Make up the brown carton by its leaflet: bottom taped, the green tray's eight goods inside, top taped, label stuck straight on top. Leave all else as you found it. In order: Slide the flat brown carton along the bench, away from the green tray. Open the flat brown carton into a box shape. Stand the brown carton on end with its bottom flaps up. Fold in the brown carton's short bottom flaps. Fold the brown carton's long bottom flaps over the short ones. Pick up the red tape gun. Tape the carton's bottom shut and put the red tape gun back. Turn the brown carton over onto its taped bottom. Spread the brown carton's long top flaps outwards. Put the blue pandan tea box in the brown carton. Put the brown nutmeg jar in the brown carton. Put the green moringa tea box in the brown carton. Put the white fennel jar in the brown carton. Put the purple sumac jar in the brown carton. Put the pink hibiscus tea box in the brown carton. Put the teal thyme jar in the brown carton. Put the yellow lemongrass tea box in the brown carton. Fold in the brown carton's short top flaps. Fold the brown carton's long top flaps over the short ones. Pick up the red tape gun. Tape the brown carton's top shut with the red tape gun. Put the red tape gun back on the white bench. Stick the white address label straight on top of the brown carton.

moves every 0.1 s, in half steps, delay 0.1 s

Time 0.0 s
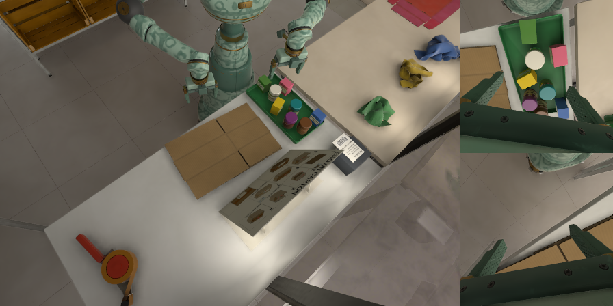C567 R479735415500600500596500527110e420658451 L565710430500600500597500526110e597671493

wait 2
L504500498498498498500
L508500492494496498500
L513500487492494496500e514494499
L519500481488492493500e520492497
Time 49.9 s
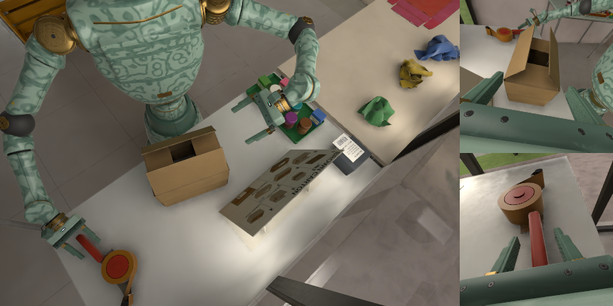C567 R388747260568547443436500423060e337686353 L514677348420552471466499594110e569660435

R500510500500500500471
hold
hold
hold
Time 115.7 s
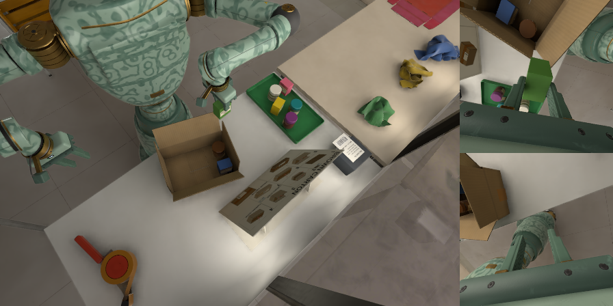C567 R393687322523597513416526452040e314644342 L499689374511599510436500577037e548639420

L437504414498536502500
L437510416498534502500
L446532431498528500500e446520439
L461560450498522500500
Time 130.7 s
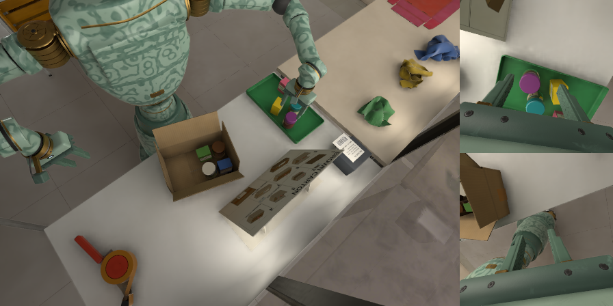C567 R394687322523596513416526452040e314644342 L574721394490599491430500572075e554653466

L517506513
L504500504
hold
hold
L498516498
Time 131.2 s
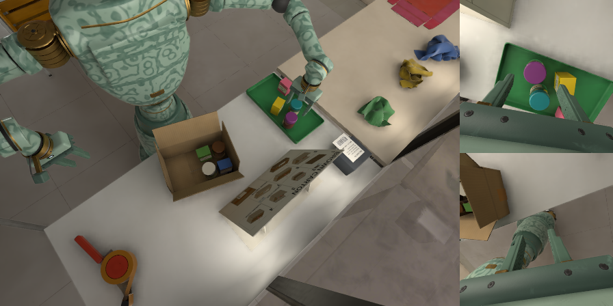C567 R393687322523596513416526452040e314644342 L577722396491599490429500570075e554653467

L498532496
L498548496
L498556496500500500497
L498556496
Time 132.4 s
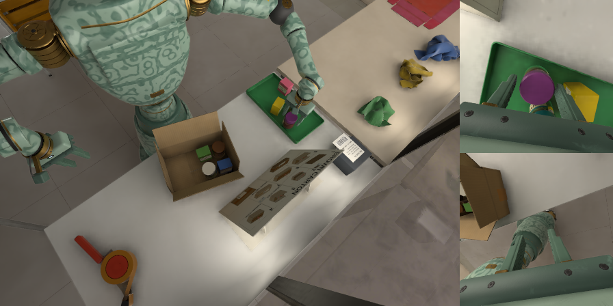C567 R393687322523596513416526452040e314644342 L577742395490599490429500570064e554661461

L500498500500500500497
hold
L500500500500500500497
hold
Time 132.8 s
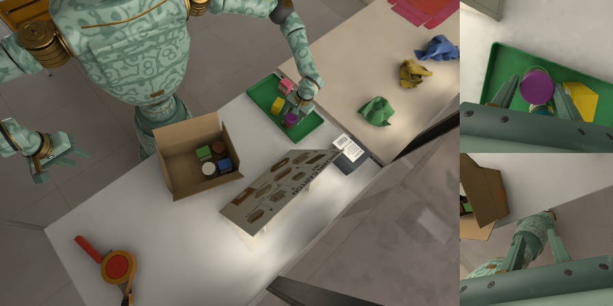C567 R393687322523596513416526452040e314644342 L577742395490599490429500570061e554661461

L500500502500500500497
hold
L500498500500500500497
hold
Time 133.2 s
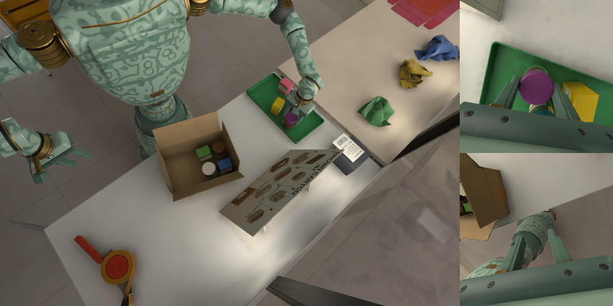C567 R393687322523596513416526452040e314644342 L577742395490599491429500570054e554661461

hold
L498498502500500500496
L498498502500500500509
hold
L500500500
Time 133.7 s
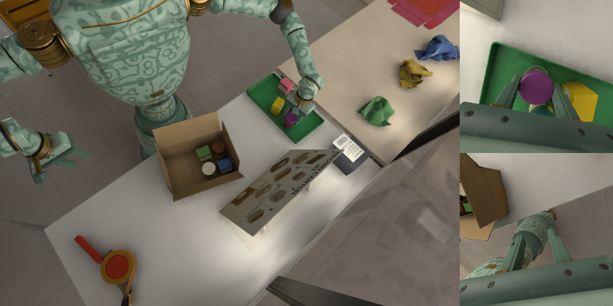C567 R393687322523597513416526452040e314644342 L577742395490599491429499570054e554661461

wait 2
L500482500
L500460500
L500434502
L498414502
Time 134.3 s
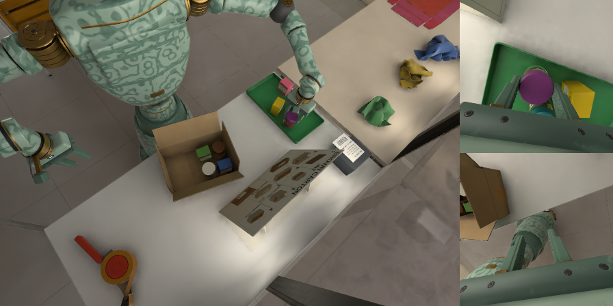C567 R394687322523597513416526452040e314644342 L577736395490599491429500570054e554657463

L492404498
L481402491500502500500
L455416479500506500500
L430434470500510500500
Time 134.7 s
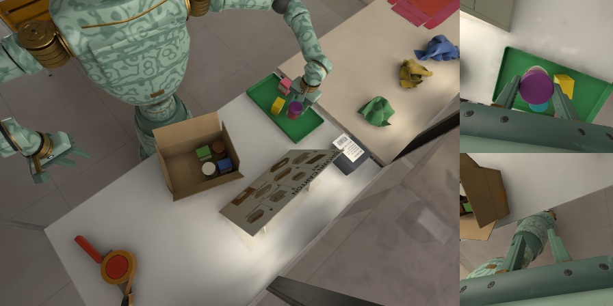C567 R394687322523597513416526452040e314644342 L574716394491599490430500571054e554651466

L414450461500512500500
L408456459500512502500
L408458459500512502500
L406460458500512502500
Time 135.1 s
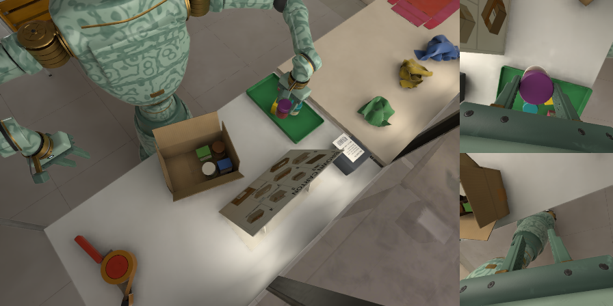C567 R393687322523597513416526452040e314644342 L558706386490599491435500576054e555650463

L408460459500512500500
L408460459500512500500
L408460459500512502500e500486440
L408460459500512502500
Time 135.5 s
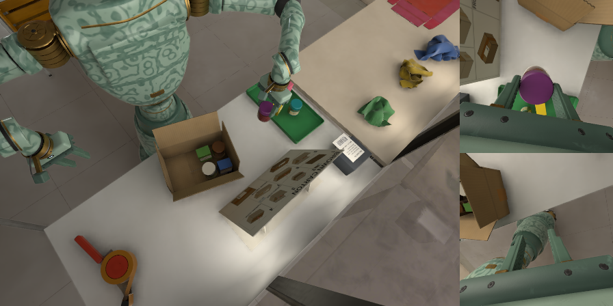C567 R393687322523597513416526452040e314644342 L538697377489599492442500582054e556649453

L406466458500512502500
L404472458500512502500
L404482456500510500500
L402492456498510500500
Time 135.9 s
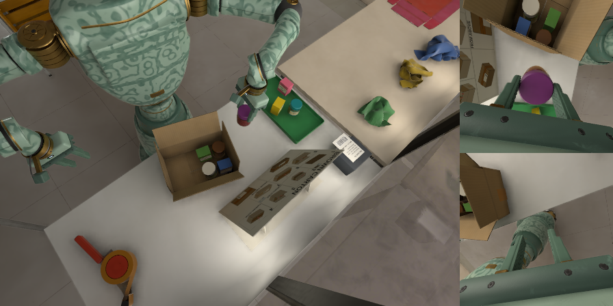C567 R393687322523597513416526452040e314644342 L515689366488599494451500587054e552646432

L402498456498510502500
L402502456500508502500
L402504456500508500500
L402504456498508500500
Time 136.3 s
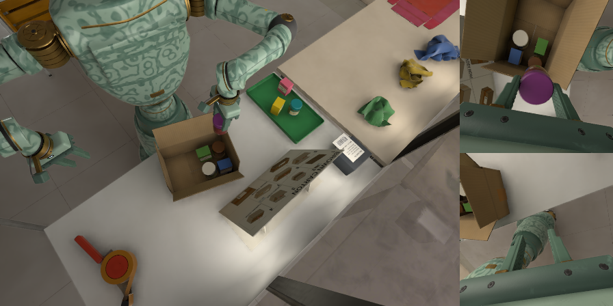C567 R394687322523597513416526452040e314644342 L494690357488599495457499590054e544647413

L402504456498508502500
L406508458498508502500
L420530465500508502500e443526443
L437556474500506500500
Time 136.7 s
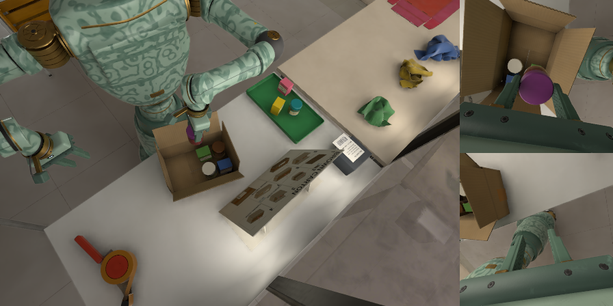C567 R393687322523597513416526452040e314644342 L475691348488599495462500592054e534647400

L467582488
L490600499
L502600504498500502500
L502592506
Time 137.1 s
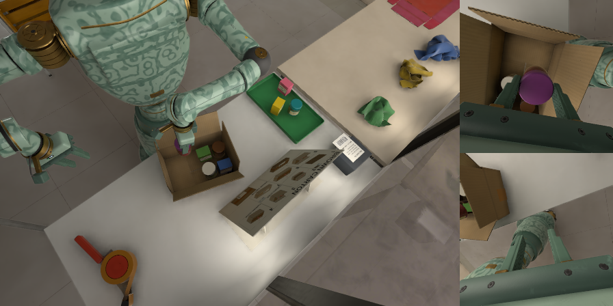C567 R393687322523597513416526452040e314644342 L466710345487599496465500593054e527661396

L502582506
L504572506e495548516
L510562507
L514556507
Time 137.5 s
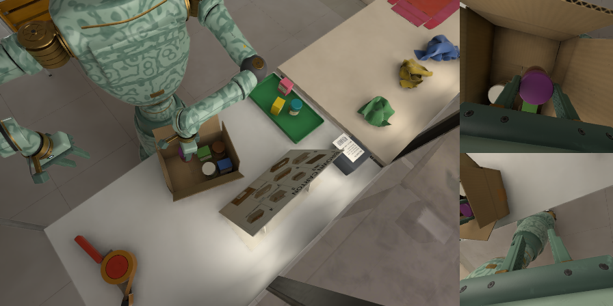C567 R393687322523596513416526452040e314644342 L466726346487599495465500594054e526669398

L512548505
L506540504
L504530502
L502522502500500500510
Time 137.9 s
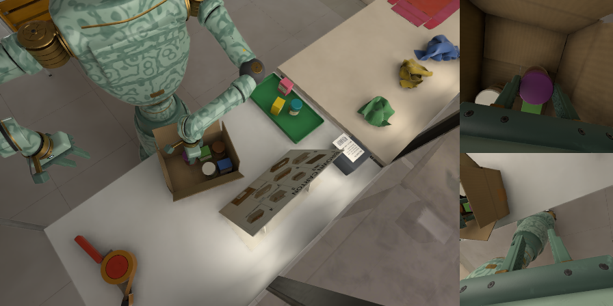C567 R393687322523596513416526452040e314644342 L469737347487599495465500594054e526675401

L500512502500500500509
hold
hold
L500498500
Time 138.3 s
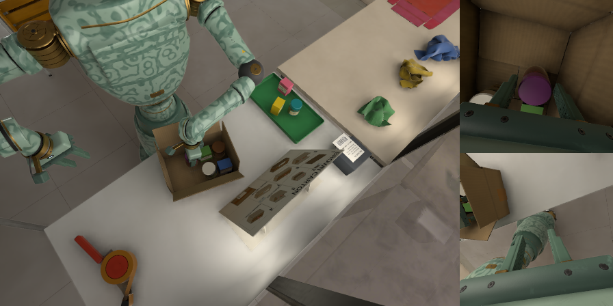C567 R393687322523596513416526452040e314644342 L469741347487599495465500594063e526677402

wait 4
L500482500
L500462500
L498434498
L496414498
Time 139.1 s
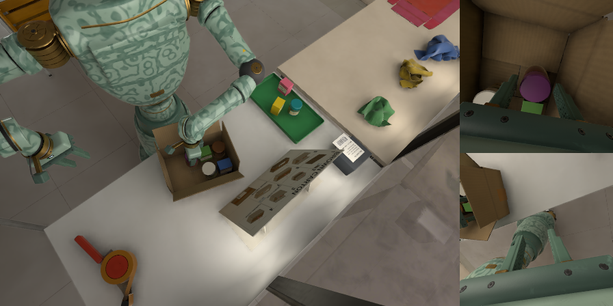C567 R393687322523596513416526452040e314644342 L469737347487599495465500594063e527674401

L494400496
L494396496e503446482
L502394500502494500500
L515402511502488498500
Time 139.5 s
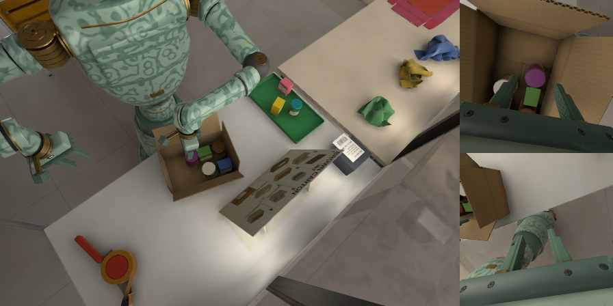C567 R393687322523596513416526452040e314644342 L468713346487599495464500593063e529660397

L542436537502476498500
L567470560502466498500
L580490571504460496500
L584500575504458496500
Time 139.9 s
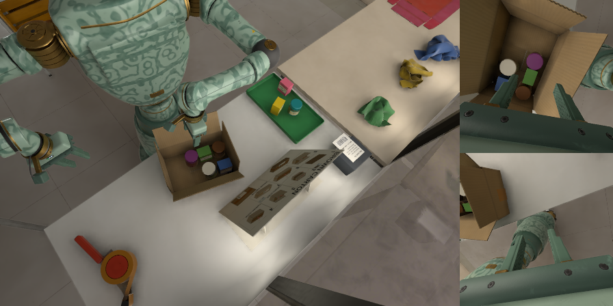C567 R393687322523596513416526452040e314644342 L479701355490599494446500584063e540654408

L582502575504458496500e555510589
L582502575504458496500
L582506575506458496500
L584508575506458496500
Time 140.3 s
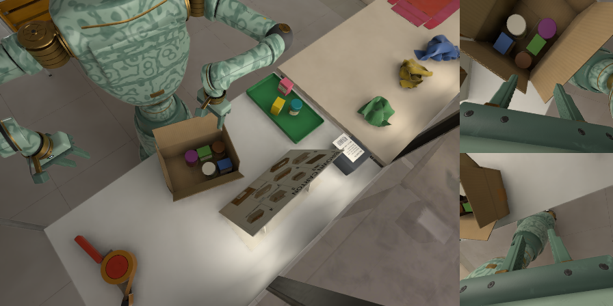C567 R393687322523596513416526452040e314644342 L496701371494600494422500563063e551655428

L584510575506458498500
L582514575506458498500
L580520573506458498500
L580524573506458500500
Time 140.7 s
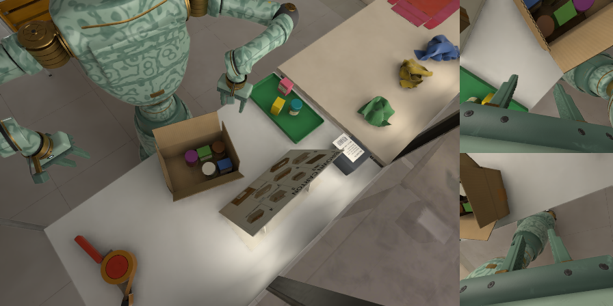C567 R393687322523596513416526452040e314644342 L514703387497600496406499535063e555654453

L580524573506460500500
L580524573506460500500
L578524573506460500500
L578524573506458498500
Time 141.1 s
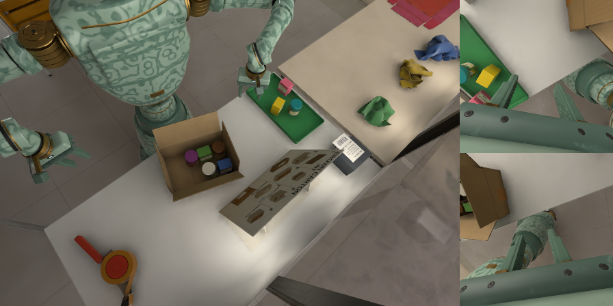C567 R393687322523596513416526452040e314644342 L529708401497600499400497508063e554652470

L578522571506460498500
L578522571504460500500
L578524571504460500500
L580524573506460500500
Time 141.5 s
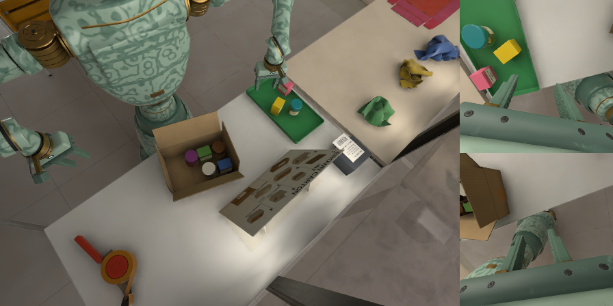C567 R393687322523596513416526452040e314644342 L547713416497600502403497477063e548646487

L578522573506460500500
L578522571506460500500
L576522569506460498500
L570520564504462498500
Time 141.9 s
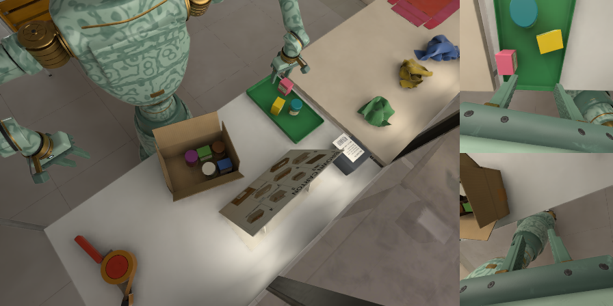C567 R393687322523596513416526452040e314644342 L566719434495600505416498445063e544640496

L555516551504472500500
L536510532502482500500
L515504515
L504500504
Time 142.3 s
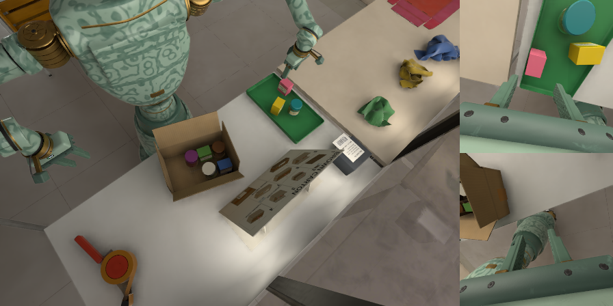C567 R394687322523596513416526452040e314644342 L576722444493600506428499430063e543640496

hold
L500500500
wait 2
L500514500
L500532500500504500500
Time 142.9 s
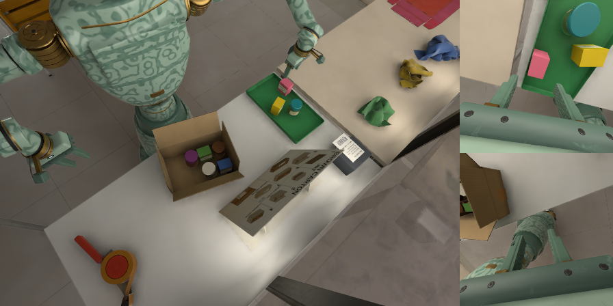C567 R393687322523597513416526452040e314644342 L577722444494600506428500430063e543640496

L502548498500508500500
L502556498500508500497
L500556500
L500548500500502500497
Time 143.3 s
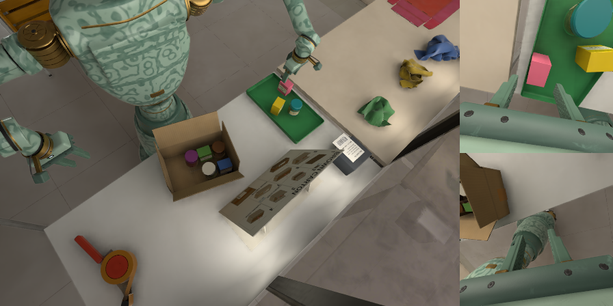C567 R393687322523596513416526452040e314644342 L577732444494600507425500434060e545643493

L500540500
L500530500500500498497
L500516500
L500504502500500500497
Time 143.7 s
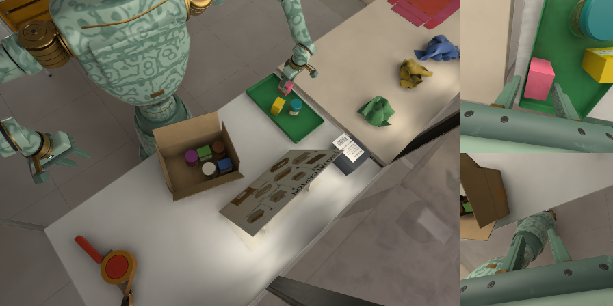C567 R394687322523597513416526452040e314644342 L577742444494600507425500434054e547646490

hold
L500498500500500500497
hold
L500500500500500500497
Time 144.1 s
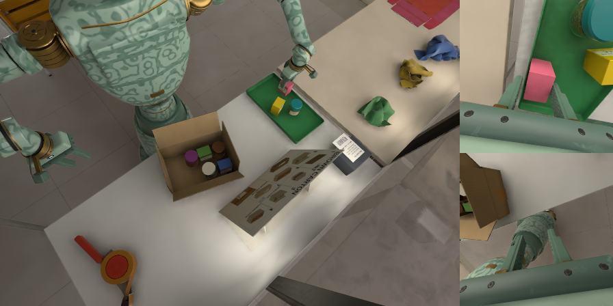C567 R393687322523597513416526452040e314644342 L577742444494600507425500434048e547646490

hold
L498500500500500500497
hold
L500498500500500500497
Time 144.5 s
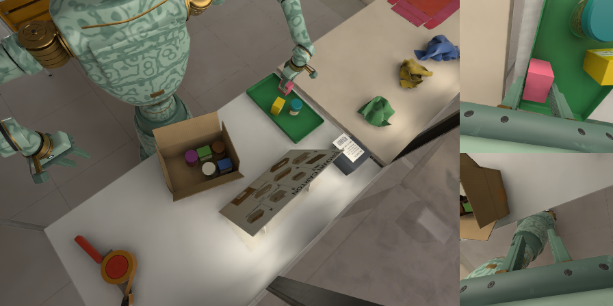C567 R393687322523596513416526452040e314644342 L577742444494600507425500434042e547646490

hold
L500498502500500500497
hold
L500500500
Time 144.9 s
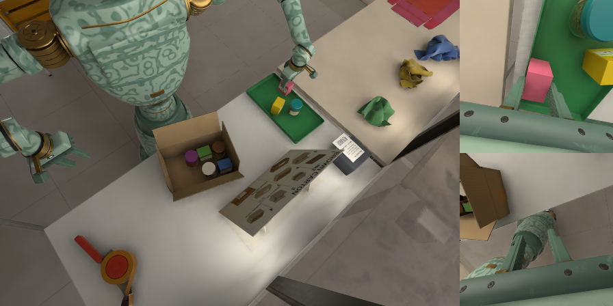C567 R393687322523597513416526452040e314644342 L577742444494600507425500434038e547646490

hold
hold
L500482500
L500462500
L500438502
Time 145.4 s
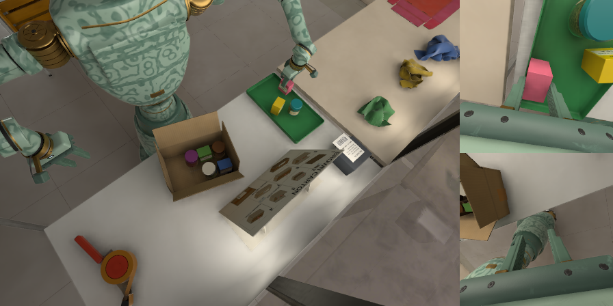C567 R394687322523597513416526452040e314644342 L577738444494600507425500434037e546645491

L498418502e484478531
L494404496500498500500
L487404485500494500500
L466422466500486500500
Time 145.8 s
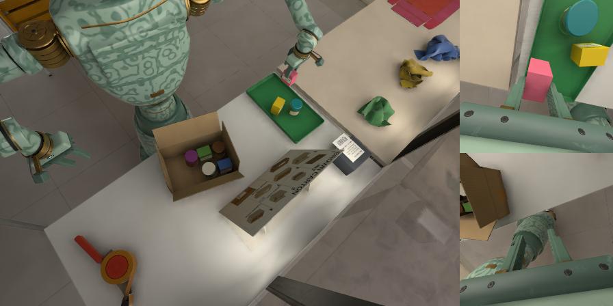C567 R393687322523597513416526452040e314644342 L576721443494600507425500433037e544641496

L445442443500480500500
L434458430500476502500
L430468426500472502500
L430470426500472502500
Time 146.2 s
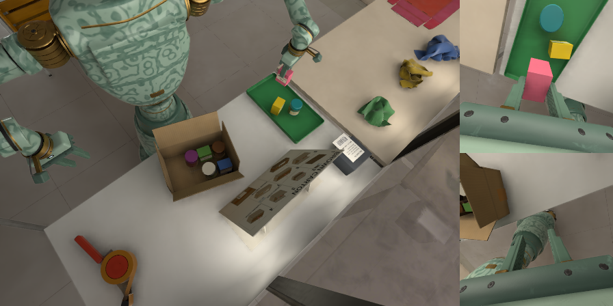C567 R393687322523597513416526452040e314644342 L563708428493600505439500421037e545641493

L430470426500474500500
L428472424500474500500
L428472426498472502500
L430470426498472502500
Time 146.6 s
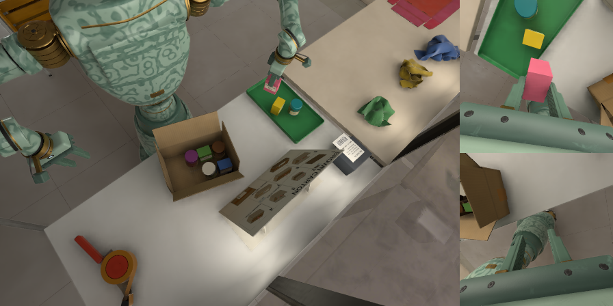C567 R393687322523597513416526452040e314644342 L549703413493600504454501411037e549645485

L430470426500474502500e523522419
L430470426500474502500e519518411
L430470426500472502500e515514411
L430470426498472502500
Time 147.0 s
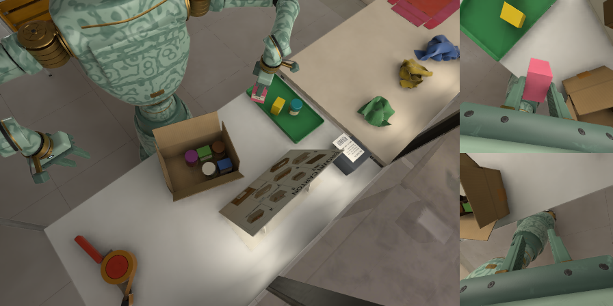C567 R393687322523597513416526452040e314644342 L534696397492600503473500404037e554650468

L430472426498474500500
L430474426500474500500
L428478424500474502500
L428486424500478502500
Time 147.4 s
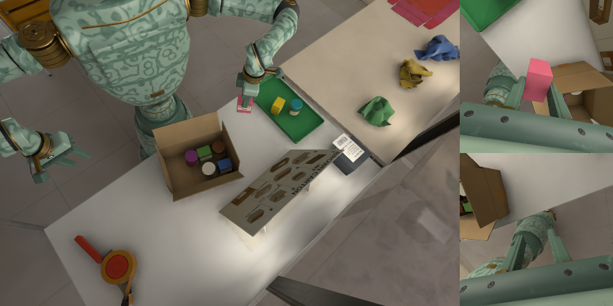C567 R393687322523597513416526452040e314644342 L517690378491600501496500400037e554653440

L428492424498480502500
L428498424498480502500
L428500424500480500500
L428502424500482500500
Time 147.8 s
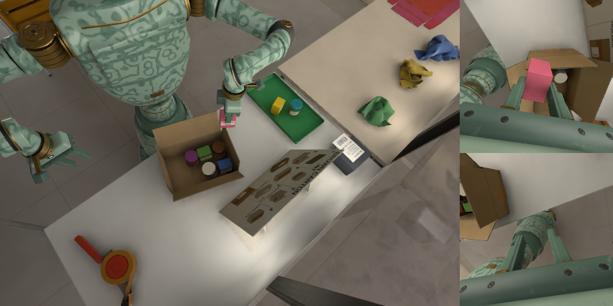C567 R393687322523597513416526452040e314644342 L501689361491600500511501401037e546655418

L428504424498482500500
L428504424498482502500
L428504422498482502500e436494426
L428504422498484500500
